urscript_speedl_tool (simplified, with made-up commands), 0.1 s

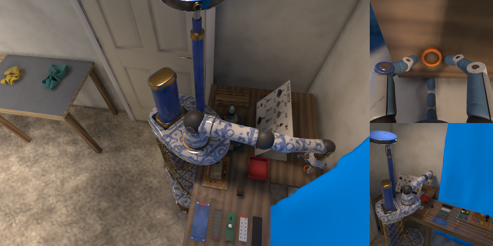R 622 1311 499, 7 100 -1, 64 -4 77, 60, tips 0 -38 147, 33 19 146, -33 19 146. Base. Camera 1366, -7 84 53, 100 8 0

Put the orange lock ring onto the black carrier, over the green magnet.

speedl(in_tool([0.007, -0.004, 0.067, 0.00, 0.00, 0.00]), a=5)
rq_move(148)
set_thumb([0.000, 0.000, 0.000])
set_index([0.000, 0.000, 0.000])
set_middle([0.000, 0.000, 0.000])
set_base([0.000, 0.000, 0.00])
